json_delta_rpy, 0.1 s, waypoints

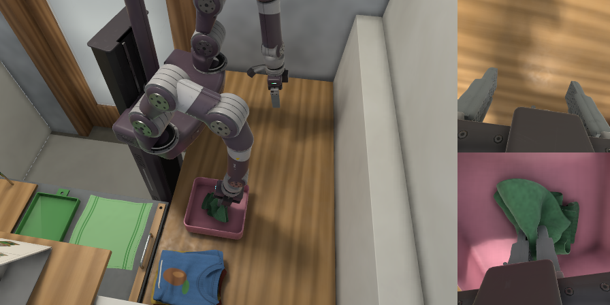R 283 -198 838, -23 -6 -97, -94 -24 23, 12. L 323 236 1004, 18 3 -98, 24 -97 1, 92. Base. Camera 525 -672 1957, -23 51 -83, 91 40 -1

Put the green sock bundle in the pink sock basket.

{"right": {"position": {"x": 0.9, "y": 0.1, "z": -1.6}, "rotation": {"roll": 0.0, "pitch": -0.5, "yaw": 0.1}, "grip": 0.23}, "left": {"position": {"x": 0.4, "y": 0.1, "z": 0.4}, "rotation": {"roll": 0.4, "pitch": -0.4, "yaw": 0.1}}}
